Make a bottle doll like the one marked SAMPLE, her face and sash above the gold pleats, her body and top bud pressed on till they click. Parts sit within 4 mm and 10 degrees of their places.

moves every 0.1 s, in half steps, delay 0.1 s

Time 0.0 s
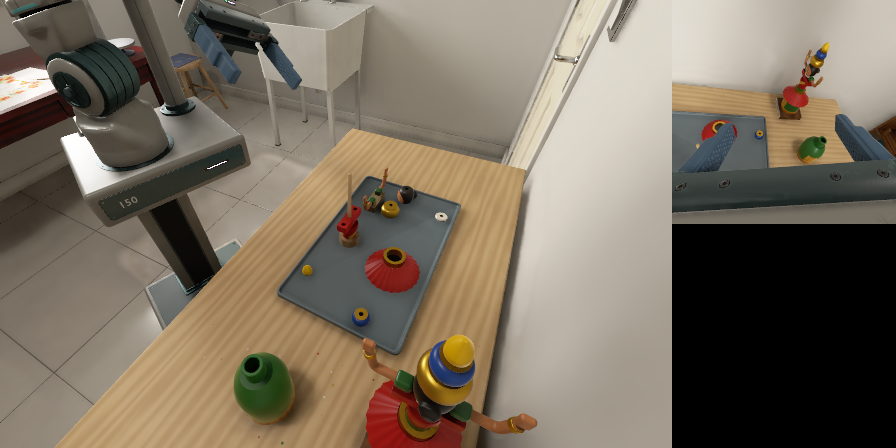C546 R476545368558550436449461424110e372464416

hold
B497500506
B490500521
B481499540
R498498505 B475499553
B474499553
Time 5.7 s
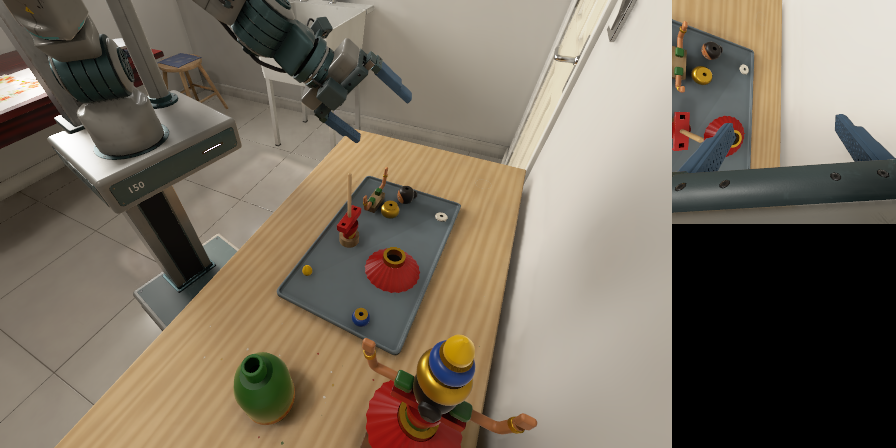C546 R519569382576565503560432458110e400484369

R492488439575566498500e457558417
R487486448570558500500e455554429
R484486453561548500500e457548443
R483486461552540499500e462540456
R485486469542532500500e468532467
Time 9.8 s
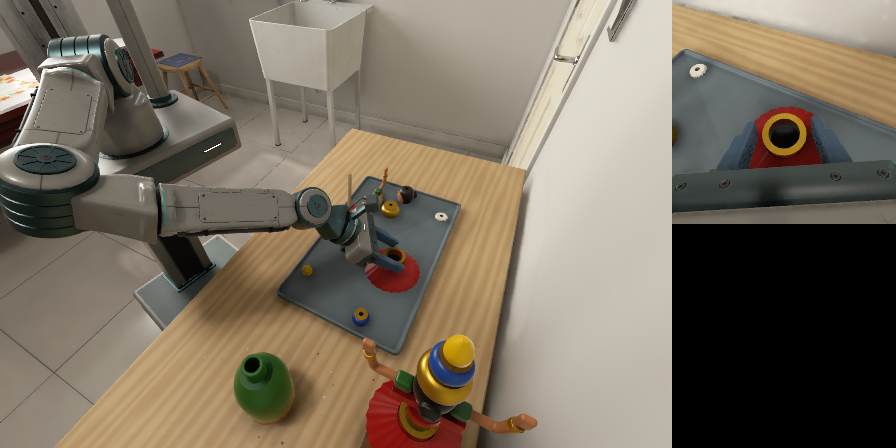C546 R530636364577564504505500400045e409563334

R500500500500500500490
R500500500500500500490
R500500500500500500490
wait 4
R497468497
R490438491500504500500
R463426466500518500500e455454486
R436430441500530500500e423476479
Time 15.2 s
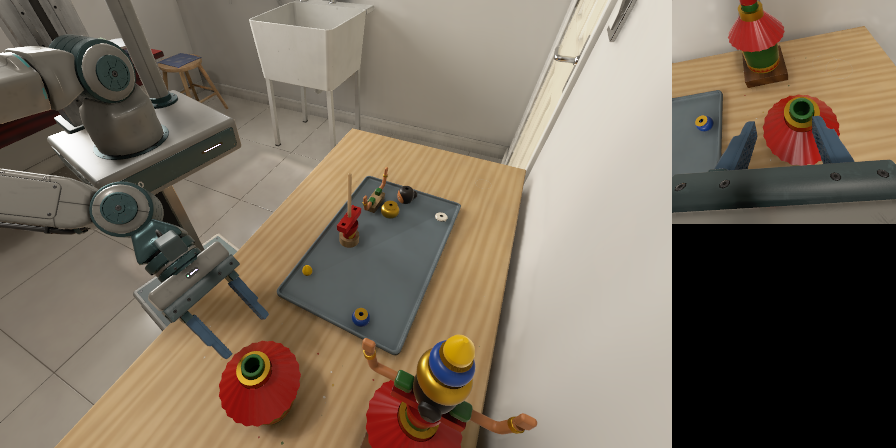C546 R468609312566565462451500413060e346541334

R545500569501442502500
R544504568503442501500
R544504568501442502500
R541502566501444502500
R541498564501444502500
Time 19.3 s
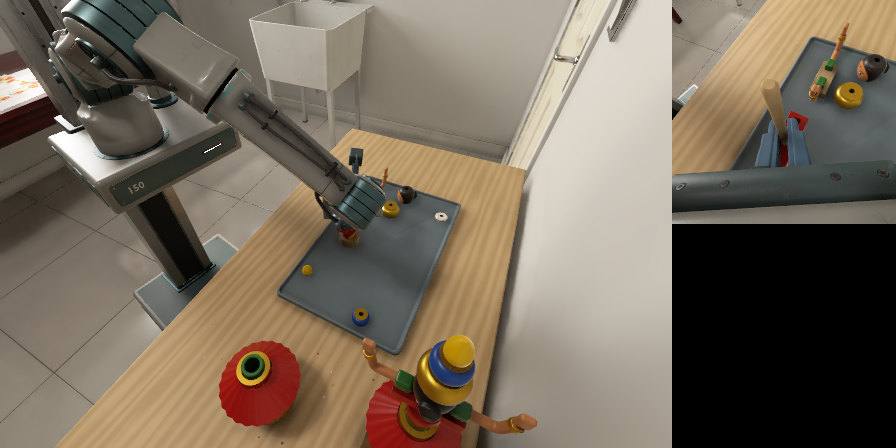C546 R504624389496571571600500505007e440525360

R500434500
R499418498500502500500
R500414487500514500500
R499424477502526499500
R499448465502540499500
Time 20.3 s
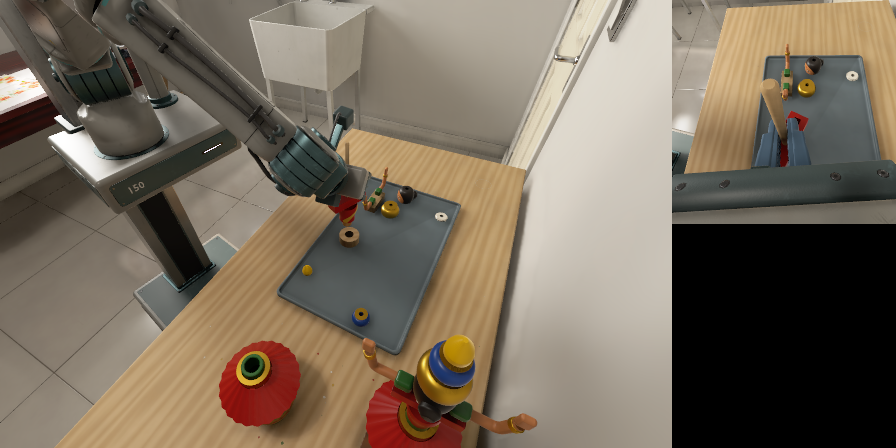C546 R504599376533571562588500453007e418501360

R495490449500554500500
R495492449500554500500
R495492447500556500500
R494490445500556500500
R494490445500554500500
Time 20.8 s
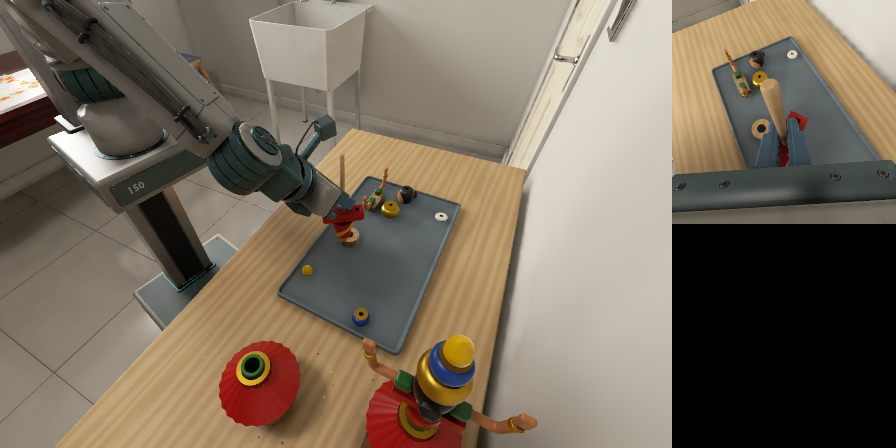C546 R503597362559571538554500416007e407494360

R494490445499554498500
R492492446499556498500
R490492444500556500500
R488494445500554500500
R488494445500554500500e416564425
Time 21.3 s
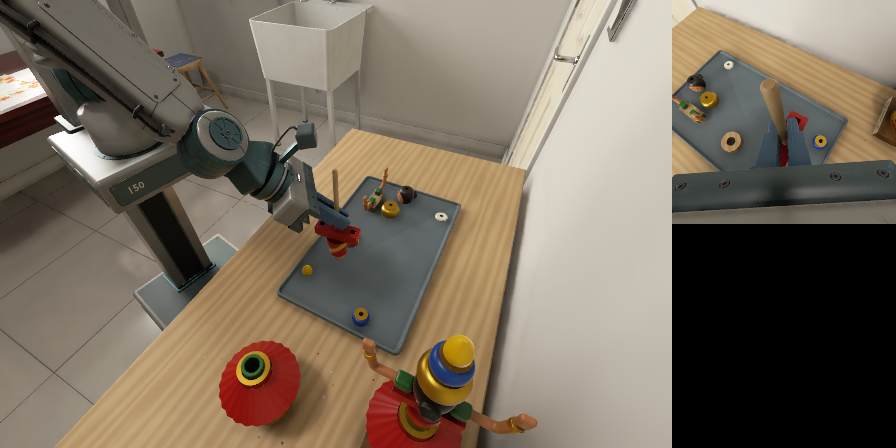C546 R502595347571571504506500400007e394495354

R485488442500556500500e428570431
R487486443500556500500e457554453
R488488445500556500500e485536473
R485492444500556500500
R483492444498556501500
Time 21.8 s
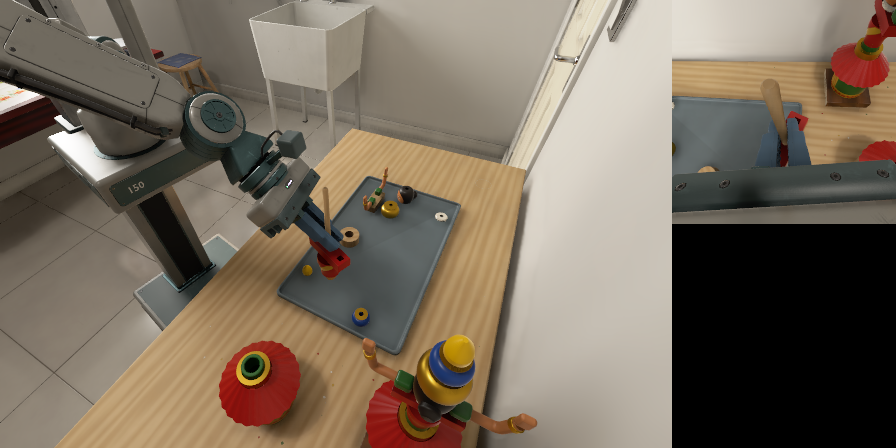C546 R498592333564571470457501410007e384507343

R484492446498556501500
R484492446498556501500
R482492447500554500500
R481492449500556500500e537504504
R479492450498556501500e541508503
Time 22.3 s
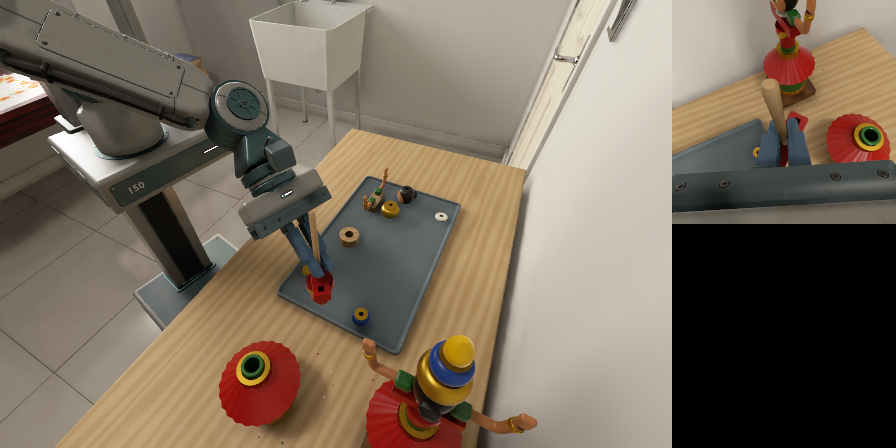C546 R493590318541571443419501442007e393507345

R480492452498556501500
R480492452500554500500
R478492453501554502500
R478492455501554502500
R482492460500550500500
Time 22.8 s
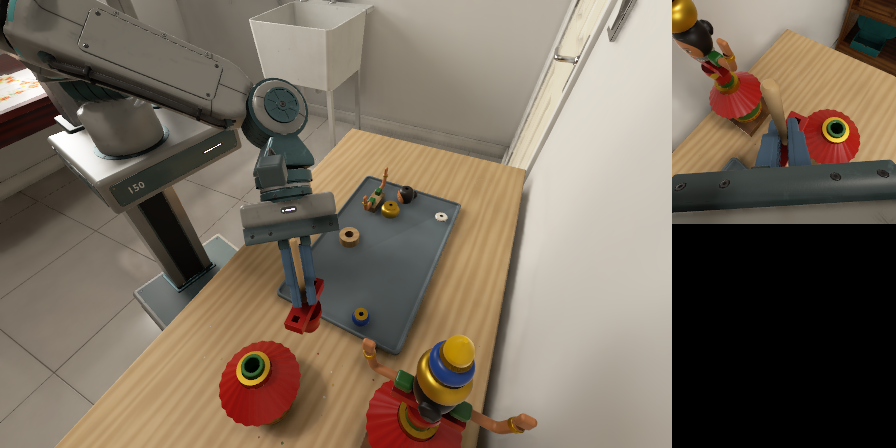C546 R488588305508571430401500489007e404510346

R484494465500544500500
R484494472498536501500e531524498
R489494479498528501500
R494498487500516500500
R498498494500506500500
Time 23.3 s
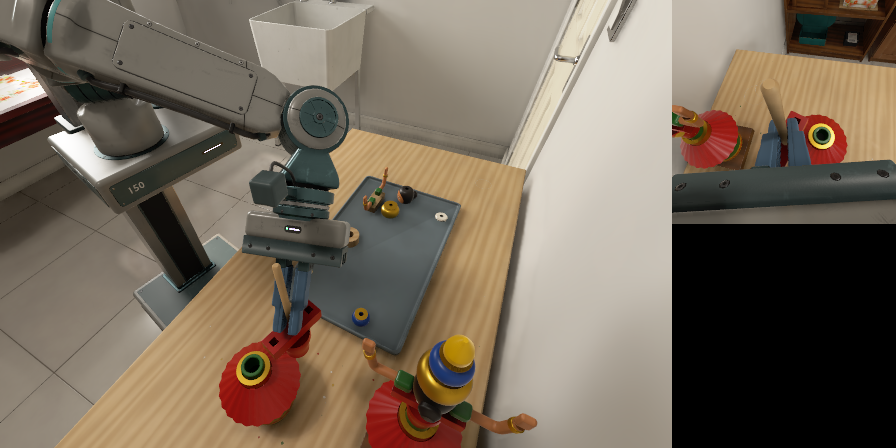C546 R484586298484571431403500523007e411515346

R500500500
hold
R496500499
R473498496
R447498495
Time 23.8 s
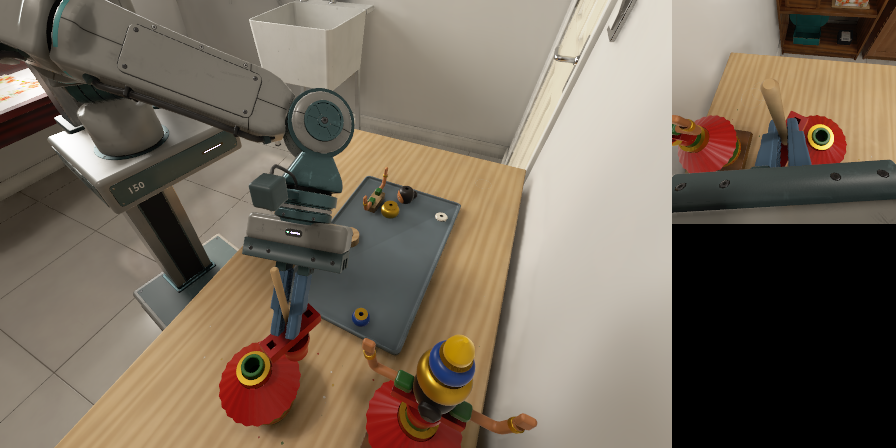C546 R483587297483571431403500524007e410514346

R432498491
R434502493500498500500
R454510494
R472518497
R489520498
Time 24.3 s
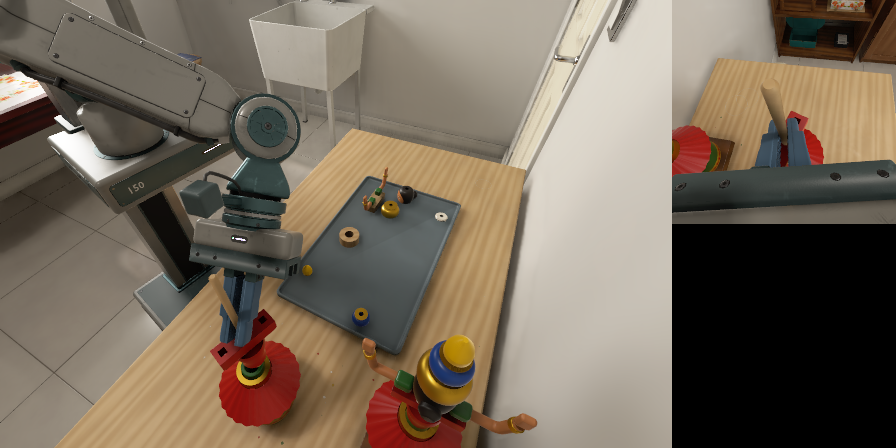C546 R469588295484571431403500523007e399509345

R496516499
R501508502
hold
hold
hold
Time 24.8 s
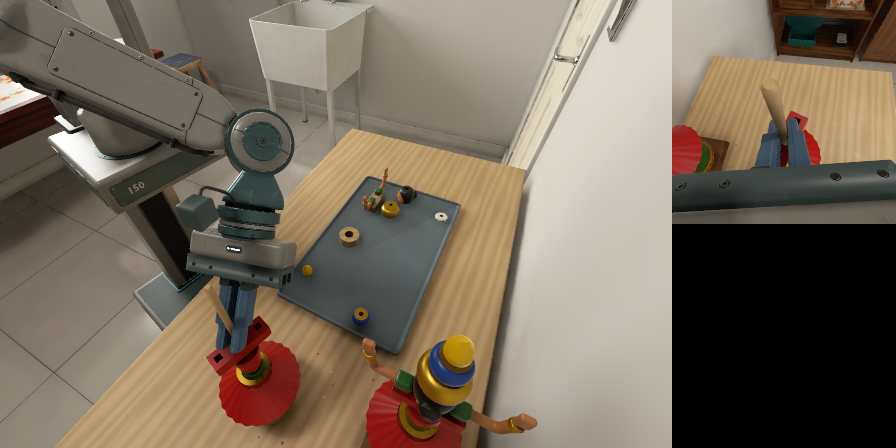C546 R468591295484571431403500523007e399510344

R500508500
R500516500
R500520500
R500518500e499514492
R498514501
R497512499
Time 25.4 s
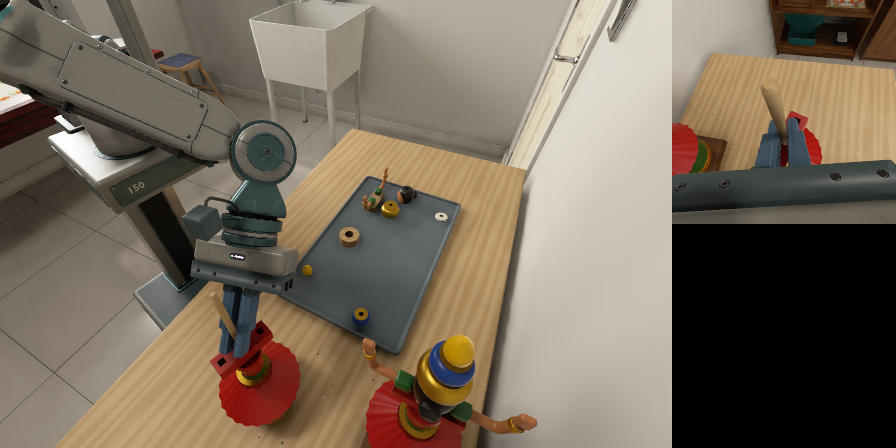C546 R468594295484570431403500523007e400512343

R499514498
hold
hold
R500502500
R500496500
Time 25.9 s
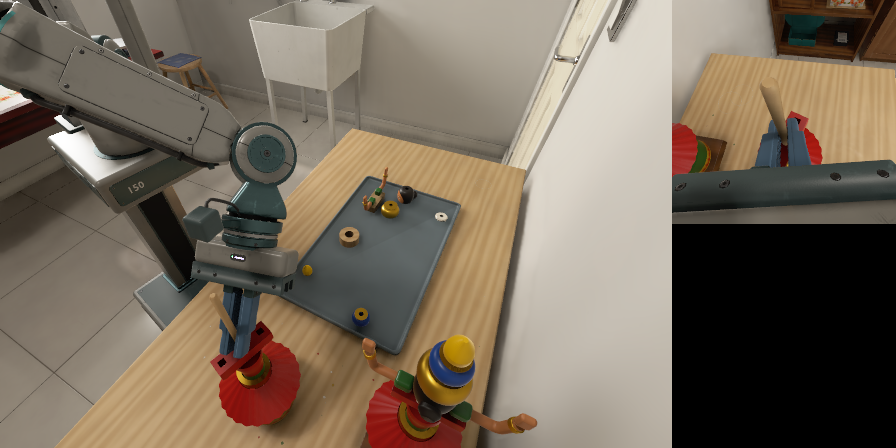C546 R468594295484570431403500523007e400512343

R500494500
hold
hold
R500496500500500500514
R500498500
hold
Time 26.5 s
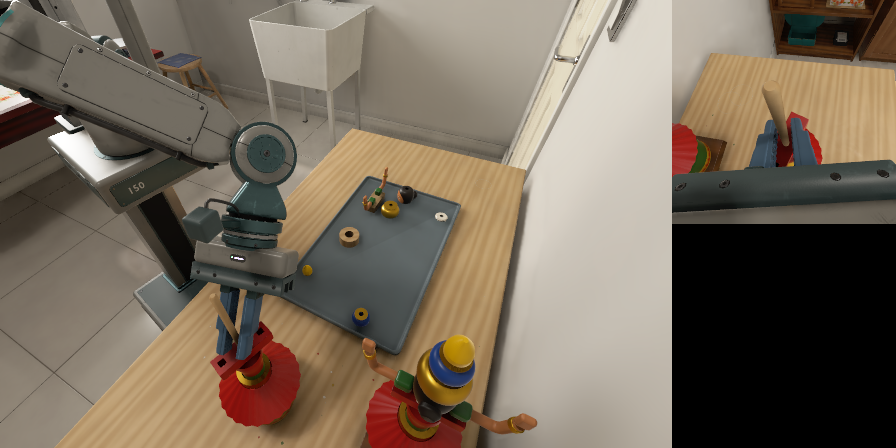C546 R468594295484570431403500523021e400512343

hold
hold
R500498506
R508490529
R519482557500496500500
R542488581502484499500e518484515
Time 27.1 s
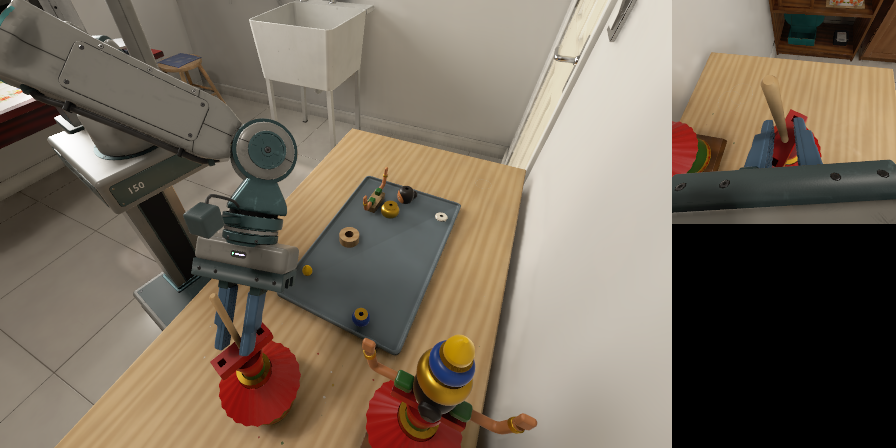C546 R469593299484570431403500523021e401510345

R563506593502472499500e527494512
R578526594500462500500e537506509
R584536592500454500527e542514507
R585540589502452499500e542522505
R584542588502452499500e544526504
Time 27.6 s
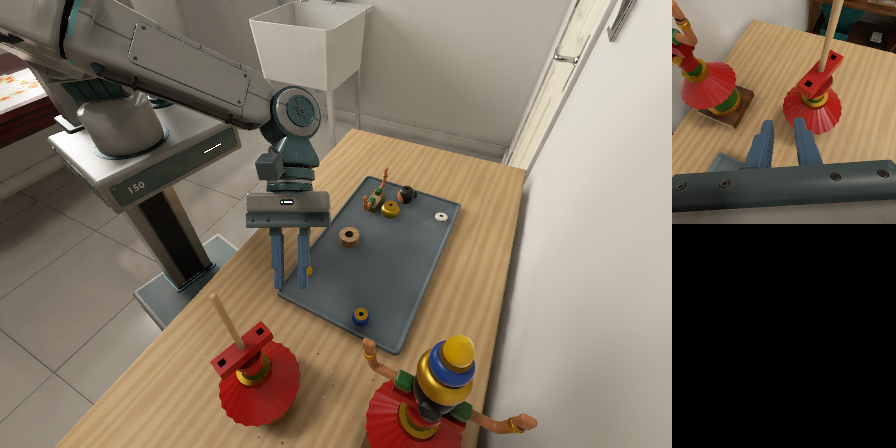C546 R487597323506571430400500491047e410511347

R587542589500452500500e548530505
R588542591500452500500e549530507
R586542591502452499500e549532509
R584542592502450499500e547536509
R584540592500450500500e548538511
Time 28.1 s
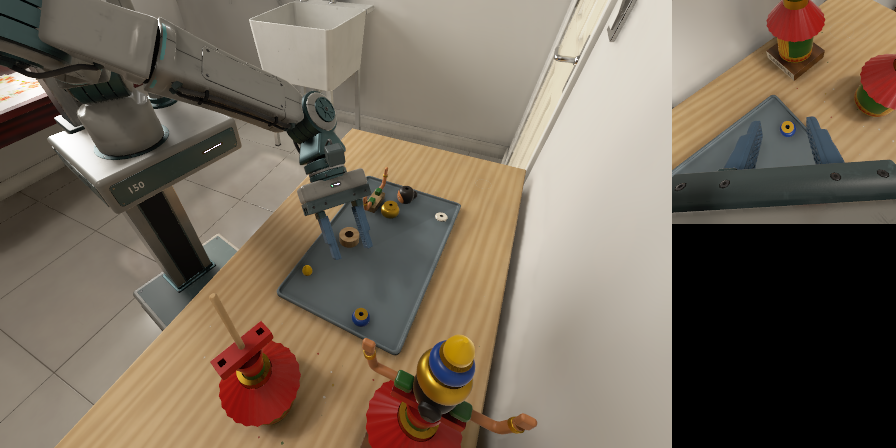C546 R509608347535571439414500450048e424520350

R584542592500452500500e549540515
R584542594502452499500e550542517
R582542593502452499500e549542519
R582540593500452500500e548542522
R581540595500450500500e549544526
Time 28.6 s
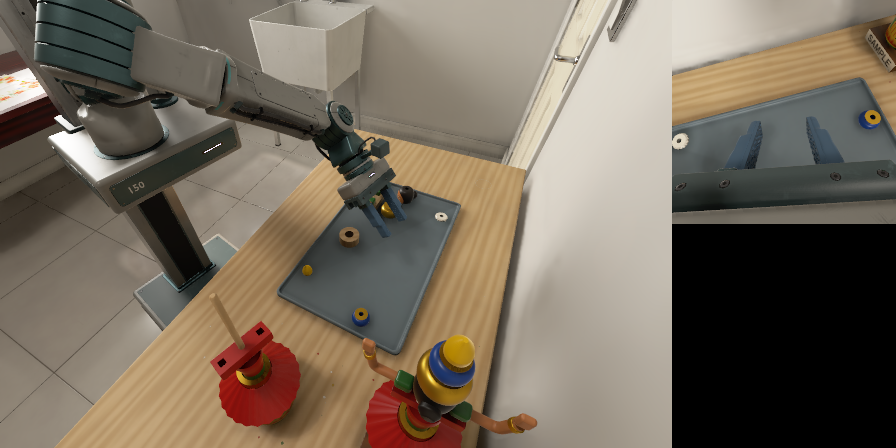C546 R531620372557572460443500418048e437531355

R580540593502452499500e548544528
R577540590502454499500e546544531
R570536582500456500500
R563530574500462500500
R550524559502470499500
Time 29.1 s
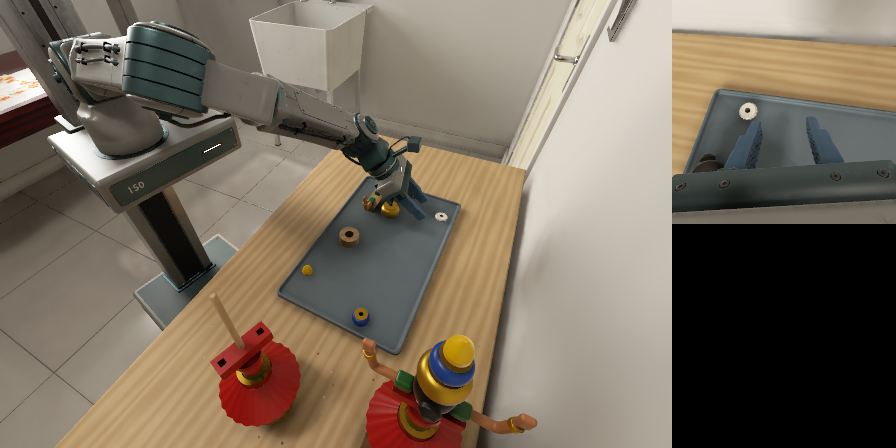C546 R551630396568572487482499402048e449541364

R538518544502476499500
R520510523
R506502506499496498500
hold
R499498498500500500500
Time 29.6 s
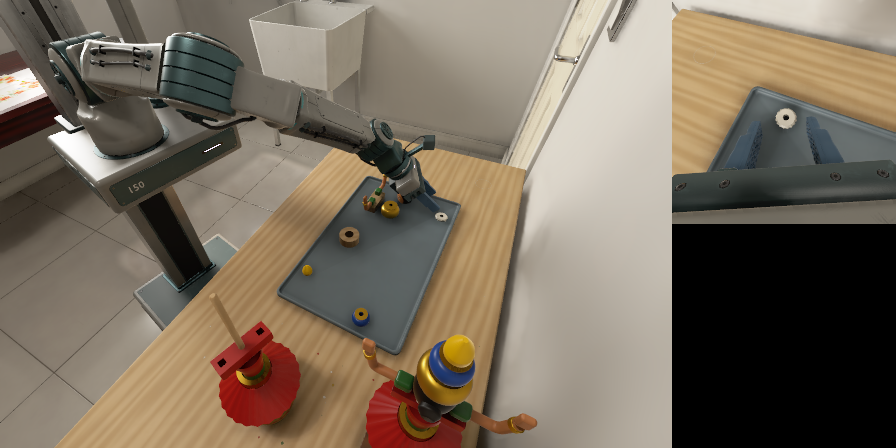C546 R557633405569572497496500400048e453544368

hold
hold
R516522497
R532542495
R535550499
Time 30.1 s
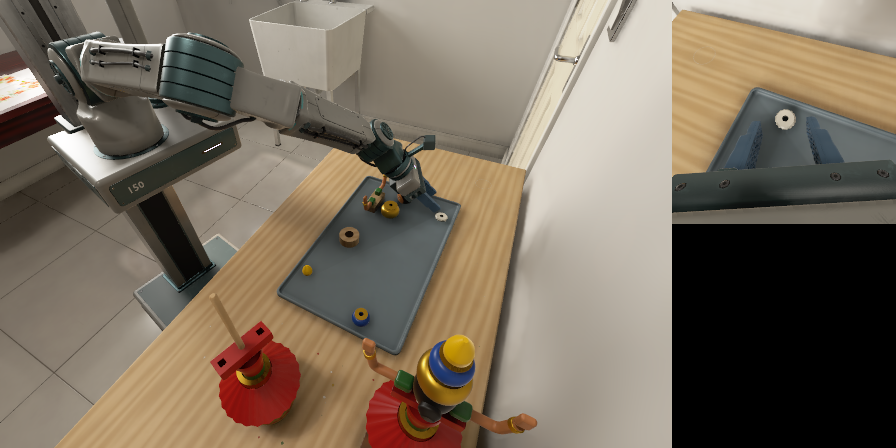C546 R560636404569572497496500400048e455548370

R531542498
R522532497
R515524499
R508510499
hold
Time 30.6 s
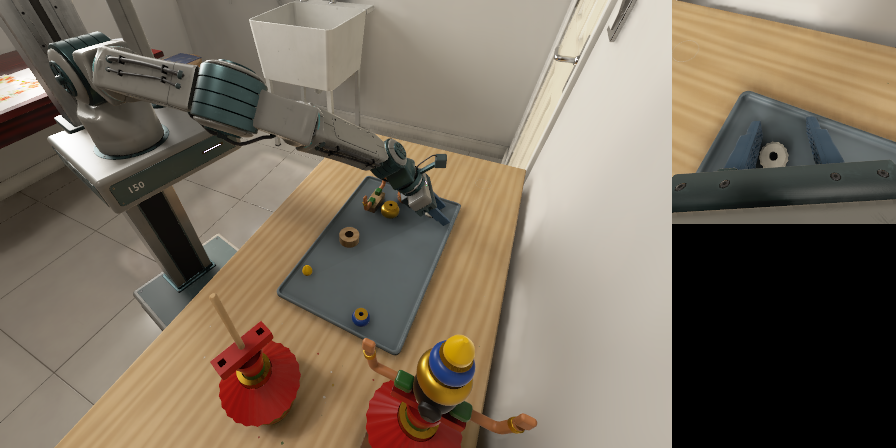C546 R566645404569572497496500400048e458555375

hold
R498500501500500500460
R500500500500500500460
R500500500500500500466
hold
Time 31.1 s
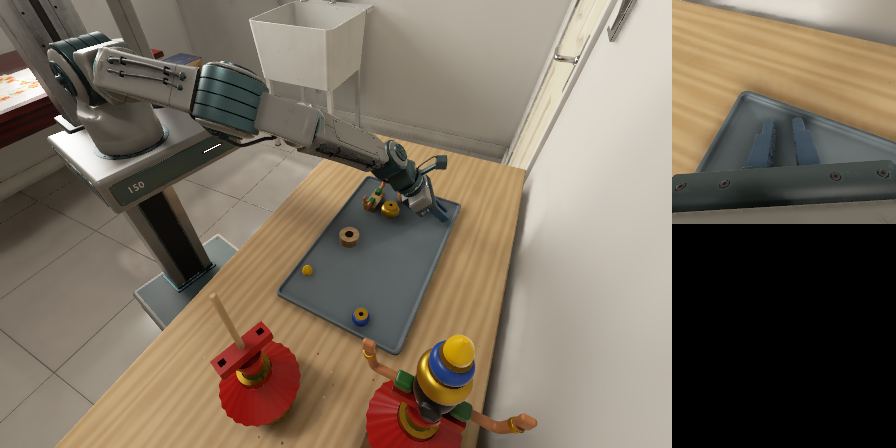C546 R566645404569572497496500400006e458555375

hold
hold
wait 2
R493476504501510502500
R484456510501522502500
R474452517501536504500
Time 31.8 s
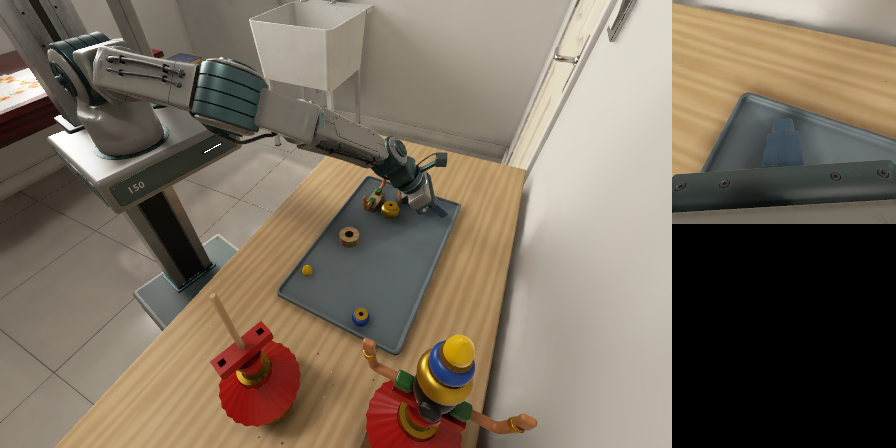C546 R565641405568573492488500401000e458551375

R467468522502546506540
R465480527502550506540
R463486527500552506540
R461490528502552506521
R461492528502550506500
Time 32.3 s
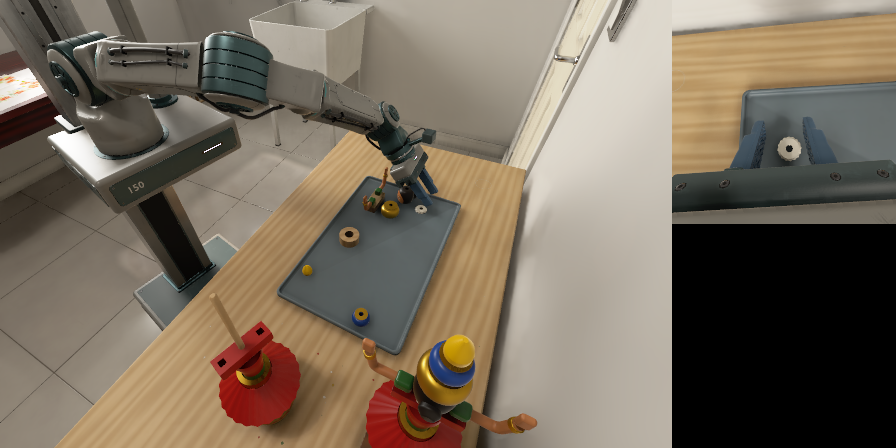C546 R555635411555576466447500415048e462547384

R463492523504546505500e516508535
R467492520504540505500
R474496517503532503500
R482496515501524502500
R490498508501514502500
